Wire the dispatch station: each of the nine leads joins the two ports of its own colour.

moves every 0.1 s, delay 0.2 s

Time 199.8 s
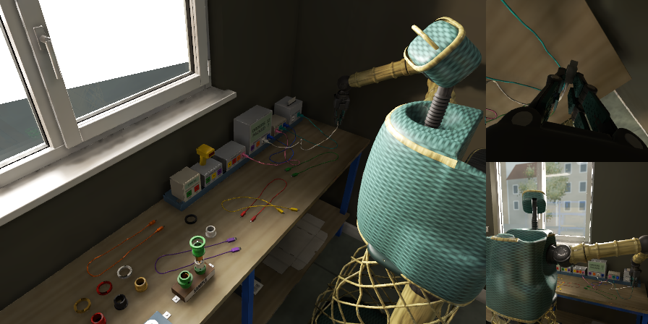C536 R640755706500600500600500495016e727643640

R445498515500464500500e447504516
R446503515501465501500
R449510517501466501500
R459523517500472501500
R470533517500480501500
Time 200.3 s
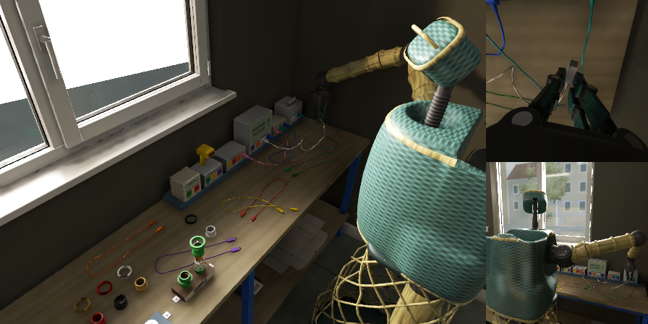C536 R612755715501600500581500559016e697638649

R479529519501488502500
R483519521501495502500e475524505
R489510520501499501500e481517503
R492505515
R493499508
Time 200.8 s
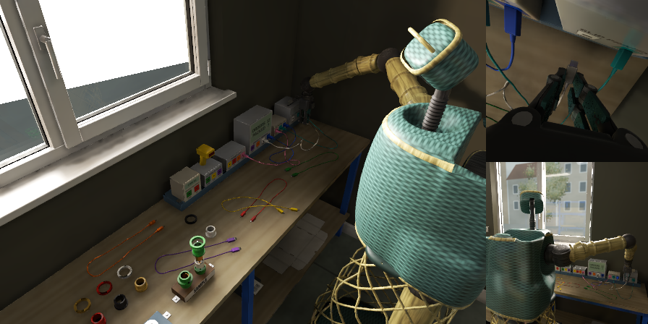C536 R595767724500600499562500579016e673651654

R495497502
hold
hold
hold
hold
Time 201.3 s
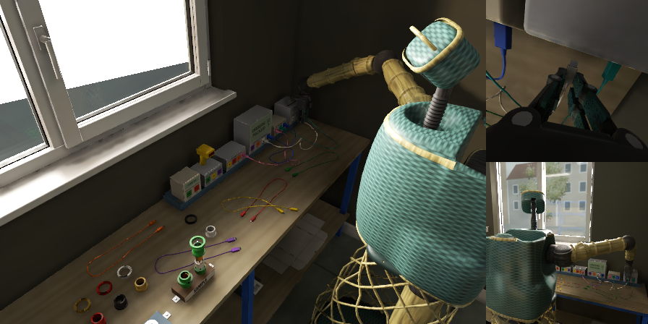C536 R593767727500600500562500578016e670651654

hold
hold
hold
hold
R498498498
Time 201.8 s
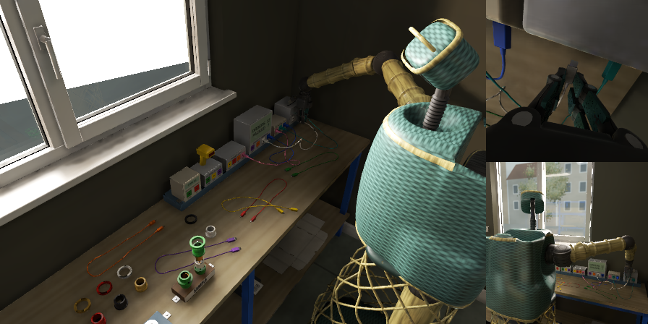C536 R593767727500600500562500578016e670652654

hold
hold
hold
hold
R494498502
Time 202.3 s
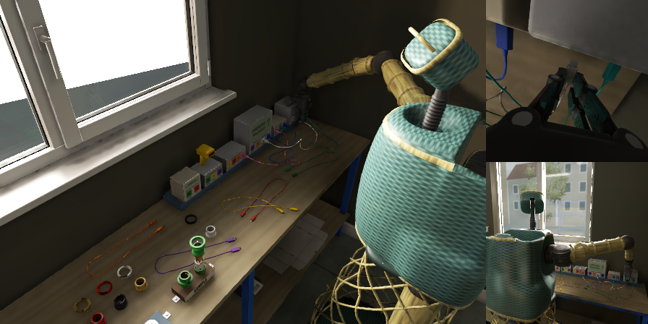C536 R593767727500600500562500578016e670652654

R488496503
R488496503
R492498504
R494499504
R494499505
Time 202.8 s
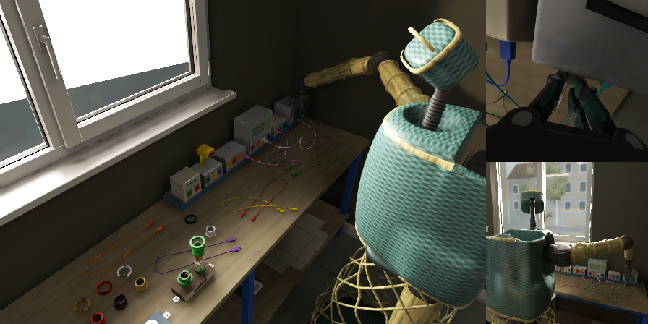C536 R589766728500600500562500578016e666653654

R494499503
hold
hold
R493499503
R491499505
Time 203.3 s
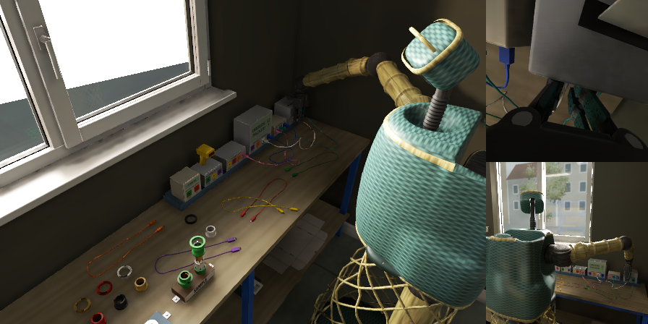C536 R588766729501600500562500578016e663654654

R490499506501499501500
R491499506
R492499506
R491499506
R490499506
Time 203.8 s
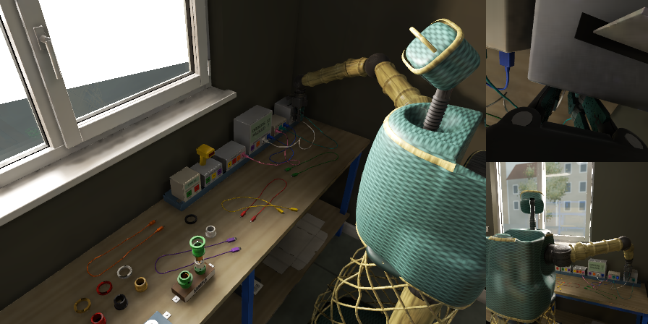C536 R587766730502600499562500579016e660655654

hold
hold
R495499501
R500499498
R501499497
R500499497
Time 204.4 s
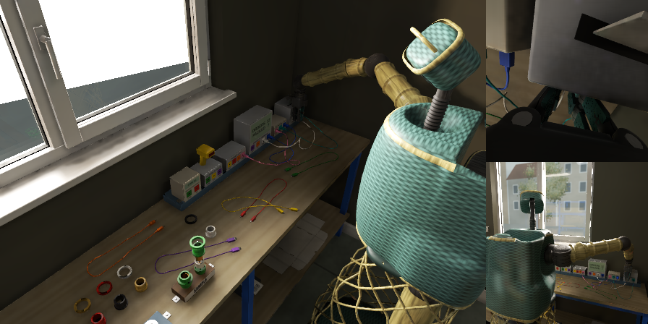C536 R587766730502600499562500578016e661655654

hold
R500498497
R499498499500500500500 B500500500
hold
hold
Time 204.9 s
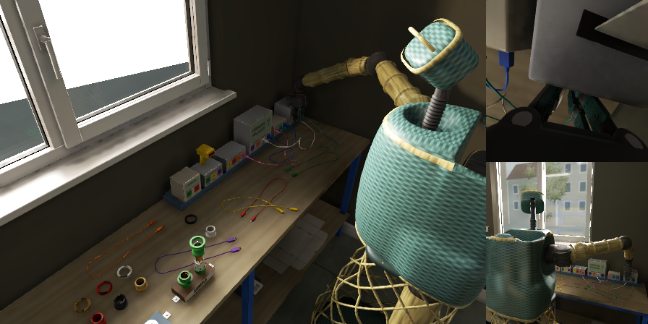C536 R587767730500600501562499578016e663653654

hold
R500499499
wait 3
R500499499500500500514
hold
hold
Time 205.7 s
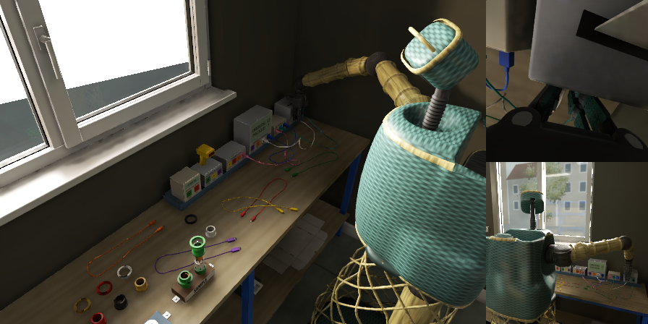C536 R587767730500600500562499578016e662653654

hold
hold
R501496498
R503492495
R507486492500499500500
R510480488499498500500
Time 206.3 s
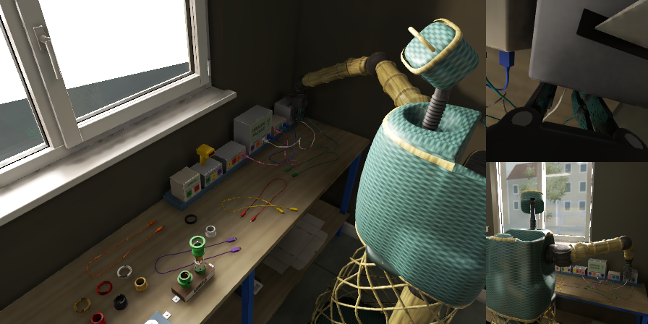C536 R587766730500600500562500578030e663653654

R507479477499492500500
R501484463500483500500
R495492451500475500500e525485497
R490497444499470500500e520491498
R489500441499467500500e515492498
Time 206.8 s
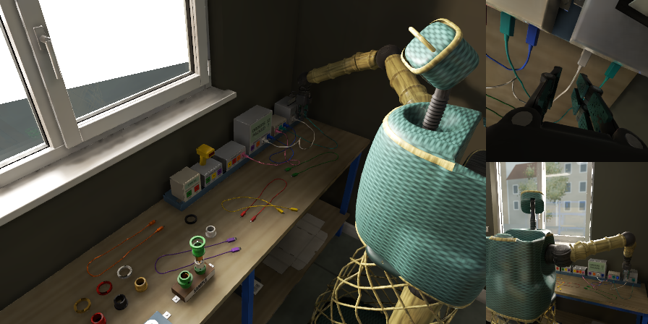C536 R590757717500600501547499588030e676642652

R488500440499466500500e510492498
R488501439499467500500e507493498
R488500440499467500500e503493498
R488501440499466500500e501493498
R488501440499466500500e497495499
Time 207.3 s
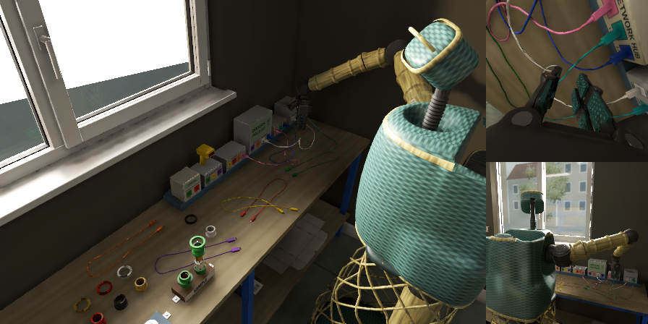C536 R585757689500600501494499600030e681638651

R488501440499467500500e493495499
R488501440499467500500e490495499
R488501440499467500500e486495499
R488500441499467500500e483495499
R488500441499467500500e480496499
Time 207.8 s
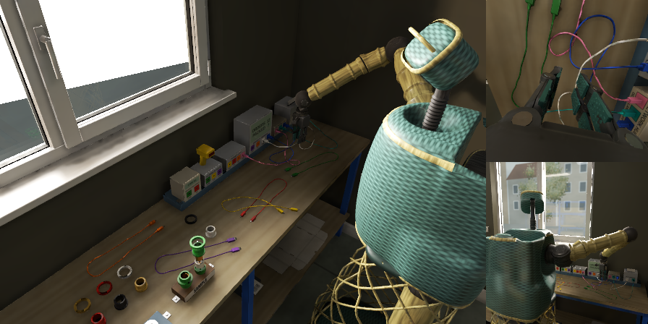C536 R578758656500600501436499576030e679635650

R488501441499467500500e475495498
R489501441499467500500e472495497
R488501440499467500500e469496497
R488501440500467500500e465496496
R489501441500467500500e462495494
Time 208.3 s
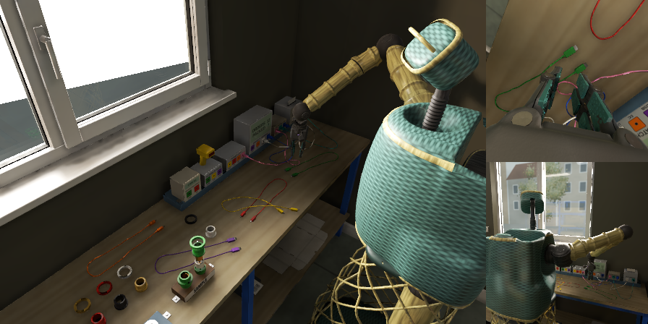C536 R572759624500600500403500524030e666631649

R489501441499467500500e460496492
R488500441499467500500e457497490
R488500441499467500500e454497487
R488501442499467500500e452498484
R488504441499467500500e449500482
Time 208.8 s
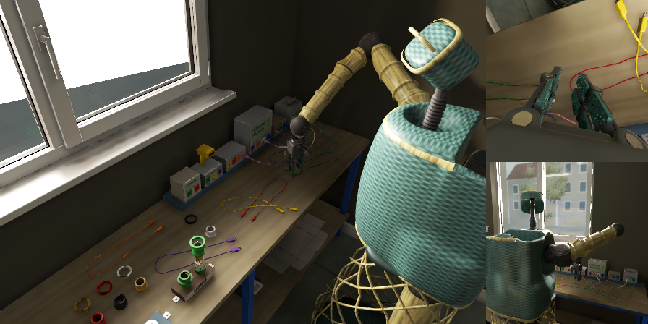C536 R565759592500600501408500462030e644629646

R489507442499467500500e447504479
R490512448499469500500e450508479
R492516457499473500500e456512480
R494517468499479501500e466513485
R496517478499484501500e475513489
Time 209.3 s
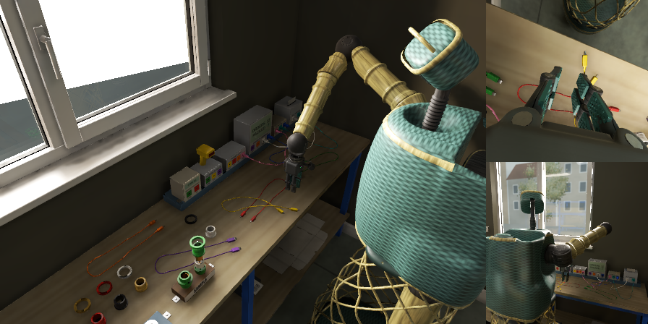C536 R558763559501600500452501412030e611631633

R497512486500489501500e483510492
R498507492500495500500
R499502497500498500500
hold
hold
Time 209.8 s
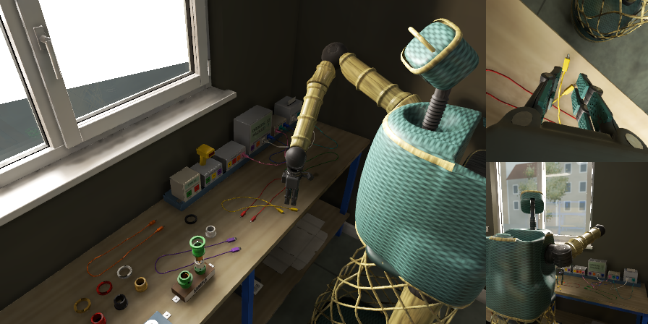C536 R556770549500600500472500404030e602635629

hold
hold
R501500500
R502501501
hold
hold
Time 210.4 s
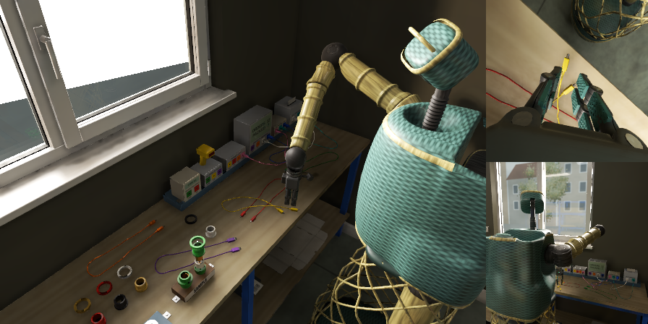C536 R557770549500600500473500404030e602635629

R500500500
hold
R500502501
R501511502500499500500
R502520503500498500500
R502525504500497500500e496519503
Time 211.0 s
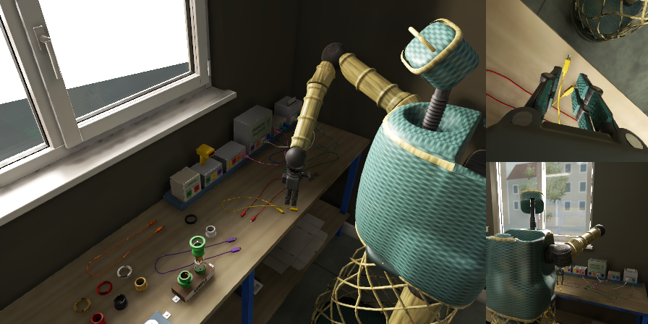C536 R557772550500600500473500404030e602636629

R501524503e496521503
R501521502
R500515500
R500509499
R499504500
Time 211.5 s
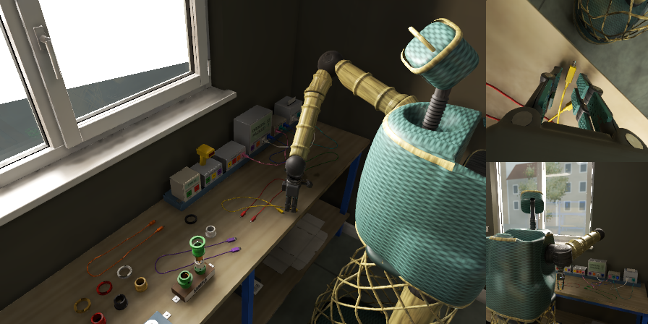C536 R558784552500600500476500403030e599645630

hold
hold
hold
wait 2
R500502500500500500490
R500502500500500500490
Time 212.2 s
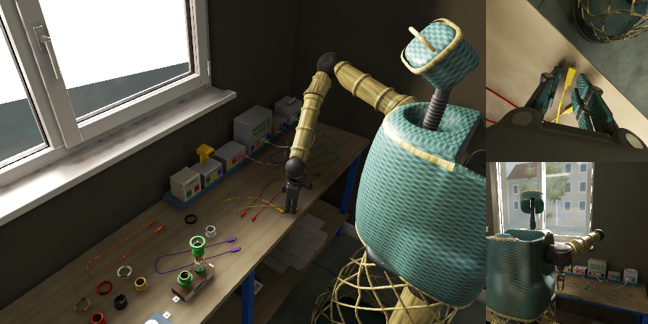C536 R558785551500600500476500403030e599646629

R500502500500500500490
R499501500500500500490
R499501500500500500490
R500501500500500500488
hold
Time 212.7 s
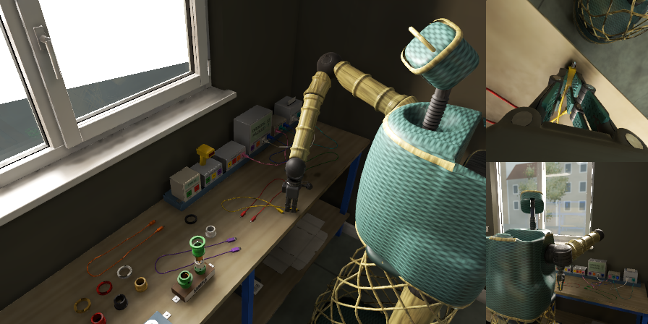C536 R558785551500600500476500403012e599646629

hold
R500499500
R500492500
R500482500500502500500e508488503
R500471500500508500500e513482504
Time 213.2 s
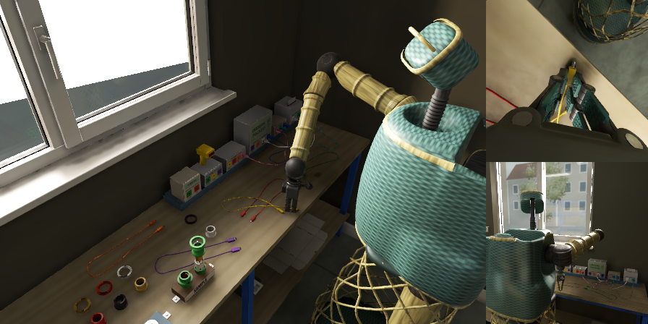C536 R558785551500600500476500403011e599646629

R500463500500515500500e516477504
R500455500500522499500e519471504
R499448499500527499500e523467505
R500443499500530500500e525464502
R500440500500532500500e527461500
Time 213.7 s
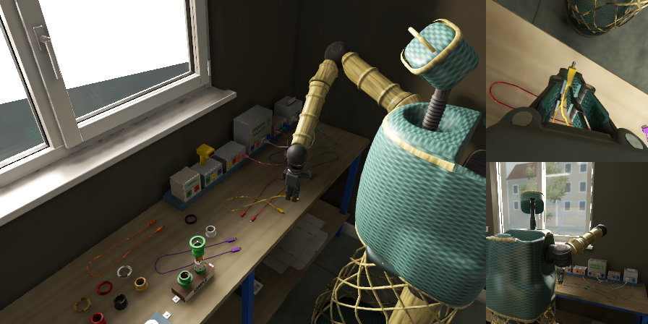C536 R558765552500600500451500413011e606635631

R499439501500533499500e528461498
R498440502500534499500e529462497
R496444505500535499500e528465496
R494450509500535499500e527469495
R492458513500535500500e524474495
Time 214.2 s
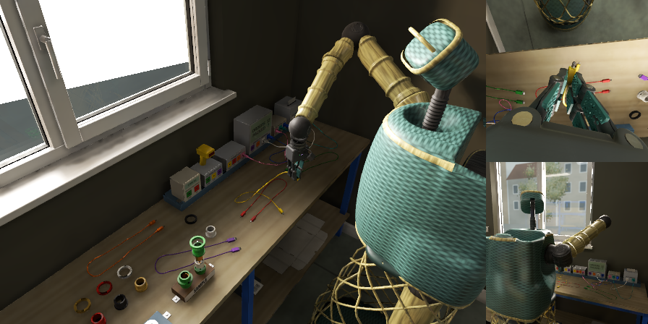C536 R557733552499600500410500457011e621614631

R489464517500536500500e522478495
R486471522500536500500e517482495
R484479526500535499500e513486496
R482487530500535500500e509489496
R480494534501535500500e505493497
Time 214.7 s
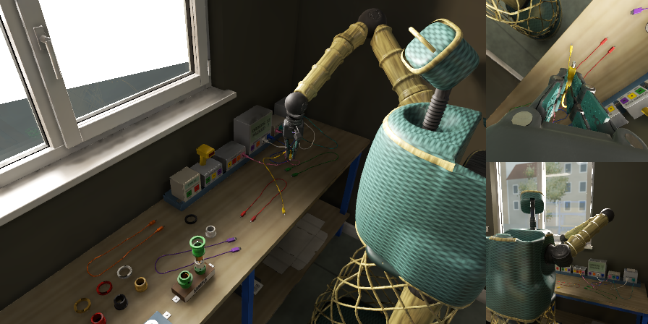C536 R551712563500600500404500529011e636599629

R477499538501535500500e500497497
R475506540501535500500e496500498
R474511541501535500500e491502498
R474515540501535500500e486504498
R473521536501535500500e481506497
